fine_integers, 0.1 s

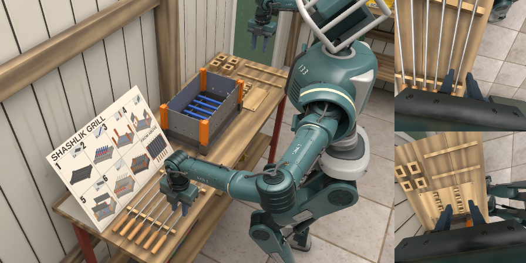R 308 -360 218, 0 0 -100, -97 24 0, 38. L 413 434 58, 0 0 -100, -97 25 0, 28. Base. Camera 161 1125 1041, 20 -72 -67, -96 -28 0
30761,-36031,21829,19301,-24762,-44,3791,41297,43410,5787,-19175,24882,74,2795,0,0,0

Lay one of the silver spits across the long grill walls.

30774,-36016,21812,19296,-24759,-50,3791,41413,43329,3587,-19111,24775,147,1750,-2,-3,0
